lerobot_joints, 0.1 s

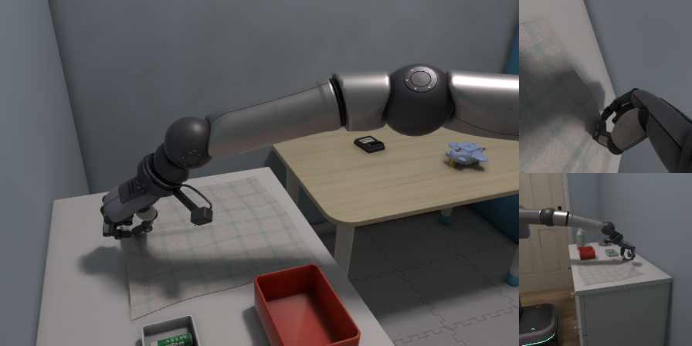R joints 95 41 53 33 -74 -35 -11, 669 -465 806, 0 -37 -93, 100 1 0, 0, tips 14 31 91, 16 43 91, 5 37 57, -9 35 51. Torso joints 662. Camera 655 128 1240, -27 -82 -50, -95 31 0
{"j1.pos": 94.6, "j2.pos": 40.7, "j3.pos": 52.9, "j4.pos": 33.0, "j5.pos": -73.8, "j6.pos": -34.9, "j7.pos": -11.5, "grip.pos": 0, "thumb_x.pos": 14.3, "thumb_y.pos": 30.8, "thumb_z.pos": 90.7, "index_x.pos": 16.2, "index_y.pos": 42.8, "index_z.pos": 91.4, "middle_x.pos": 5.5, "middle_y.pos": 36.7, "middle_z.pos": 56.8, "ring_x.pos": -8.8, "ring_y.pos": 35.1, "ring_z.pos": 50.6, "t1.pos": 662.0}

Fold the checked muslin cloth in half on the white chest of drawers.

{"j1.pos": 102.7, "j2.pos": 47.0, "j3.pos": 51.7, "j4.pos": 42.8, "j5.pos": -74.5, "j6.pos": -37.3, "j7.pos": -9.4, "grip.pos": 0, "thumb_x.pos": 14.5, "thumb_y.pos": 34.2, "thumb_z.pos": 88.9, "index_x.pos": 16.9, "index_y.pos": 39.0, "index_z.pos": 90.0, "middle_x.pos": 5.5, "middle_y.pos": 36.7, "middle_z.pos": 57.0, "ring_x.pos": -8.8, "ring_y.pos": 35.1, "ring_z.pos": 50.7, "t1.pos": 662.1}
